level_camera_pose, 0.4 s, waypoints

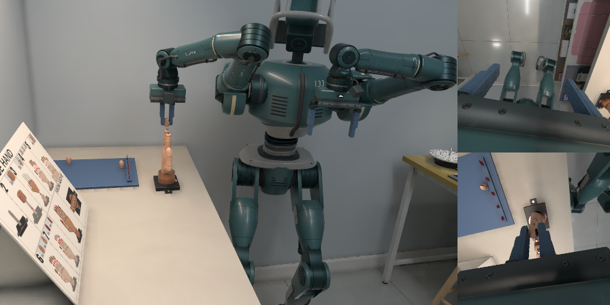R -180 370 1267, -3 99 12, 97 0 26, 16. L 310 306 1061, 0 100 0, -100 0 -6, 110. Base. Camera 586, 3 34 94, 100 -7 0
R455592567497599512597500526016 L577576515500600500400500494110 B500500500

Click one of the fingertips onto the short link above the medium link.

R455595567497599512597500526000
